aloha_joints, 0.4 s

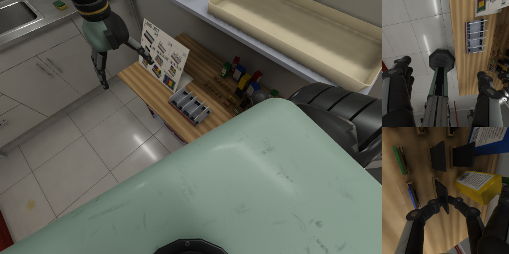R joints -25 10 35 108 -7 -77 61, 279 -584 80, 6 -41 -91, 14 -90 42, 2, tips 0 -11 145, 23 102 129, 0 8 147, -23 102 129. L joints 130 3 -110 92 -71 40 -91, 484 -39 503, 0 0 -100, 0 -100 0, 126, tips 0 76 145, 23 -74 147, 0 -74 147, -23 -74 147. Torso joints 917. Base. Head -31 66. Camera 104 -33 820, 35 -21 -91, -52 -86 0
[2.274, 0.052, -1.922, 1.609, -1.234, 0.690, -1.592, 1.00, 0.000, 0.076, 0.145, 0.023, -0.074, 0.147, 0.000, -0.074, 0.147, -0.023, -0.074, 0.147, -0.437, 0.166, 0.611, 1.892, -0.125, -1.341, 1.070, 0.01, 0.000, -0.011, 0.145, 0.023, 0.102, 0.129, 0.000, 0.008, 0.147, -0.023, 0.102, 0.129, 0.917, 0.000, 0.000, 0.000, -0.543, 1.151]

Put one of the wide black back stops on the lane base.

[2.274, 0.053, -1.922, 1.609, -1.234, 0.690, -1.592, 1.00, 0.000, 0.076, 0.145, 0.023, -0.074, 0.147, 0.000, -0.074, 0.147, -0.023, -0.074, 0.147, -0.421, 0.146, 0.644, 1.939, -0.148, -1.393, 1.045, 0.00, 0.000, 0.000, 0.140, 0.023, 0.093, 0.137, 0.000, -0.008, 0.139, -0.023, 0.093, 0.137, 0.917, 0.000, 0.000, 0.000, -0.542, 1.150]
